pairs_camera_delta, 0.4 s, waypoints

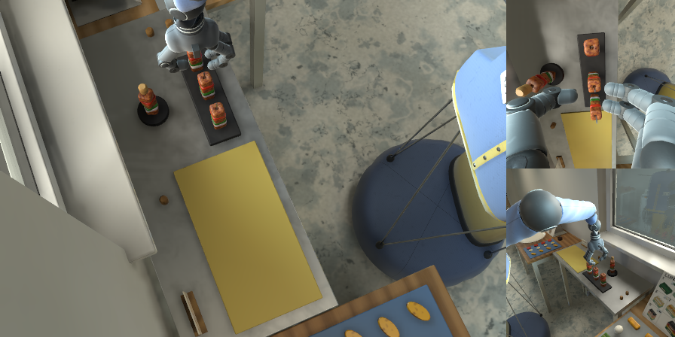R -127 -240 1286, -1 28 96, 97 -22 7, 40, tips 0 -32 158, 15 31 160, -15 31 160. Base. Camera 1342, 0 -28 -96

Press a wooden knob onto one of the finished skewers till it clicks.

position x=-70 y=-125 z=+76 rotation rx=+0.5 ry=+3.7 rz=+13.7 grip=+1 thumb thumb_x=+0 thumb_y=+0 thumb_z=+0 index index_x=+0 index_y=+0 index_z=+0 middle middle_x=+0 middle_y=+0 middle_z=+0 | base forward=+0 left=+0 turn_left=+0.0
